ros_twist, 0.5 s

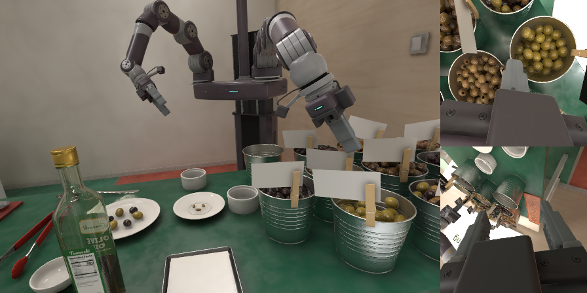R 456 -46 270, -3 73 -68, -61 -55 -57, 72. L 518 608 217, -16 48 -86, 99 3 -16, 0. Camera 1052 690 376, -75 -60 -29, -61 79 -7

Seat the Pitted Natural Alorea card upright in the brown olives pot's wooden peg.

right_twist: {linear: {x: 0.000, y: 0.001, z: 0.000}, angular: {x: 0.00, y: 0.00, z: 0.00}}
right_gripper: {position: 0.072}
left_twist: {linear: {x: 0.000, y: 0.000, z: -0.002}, angular: {x: 0.00, y: 0.00, z: 0.00}}
left_gripper: {position: 0.000}
